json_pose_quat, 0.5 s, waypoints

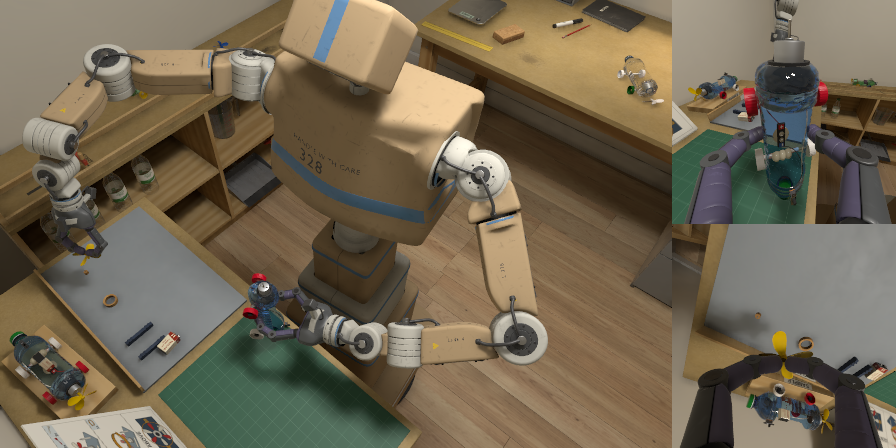R 488 -435 114, 22 8 -97, -37 93 0, 2, tips 0 -10 130, 0 9 130. L 370 5 125, 17 -96 -21, -98 -18 4, 45, tips 0 33 146, 0 -28 146. Base. Camera 710 410 1087, -50 -34 -79, -56 83 0
{"right": {"position": [0.488, -0.435, 0.114], "rotation": [0.118, -0.186, 0.975, 0.020], "gripper": 0.002, "thumb": [0.000, -0.010, 0.130], "index": [0.000, 0.009, 0.130]}, "left": {"position": [0.370, 0.005, 0.125], "rotation": [0.415, 0.605, -0.489, 0.472], "gripper": 0.045, "thumb": [0.000, 0.033, 0.146], "index": [0.000, -0.028, 0.146]}, "base": [0.000, 0.000, 0.000]}

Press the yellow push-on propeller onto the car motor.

{"right": {"position": [0.456, -0.320, 0.186], "rotation": [0.108, -0.272, 0.956, 0.031], "gripper": 0.000, "thumb": [0.000, -0.005, 0.127], "index": [0.000, 0.000, 0.125]}, "left": {"position": [0.370, 0.005, 0.124], "rotation": [0.409, 0.603, -0.493, 0.475], "gripper": 0.030, "thumb": [0.000, 0.016, 0.142], "index": [0.000, -0.004, 0.138]}}
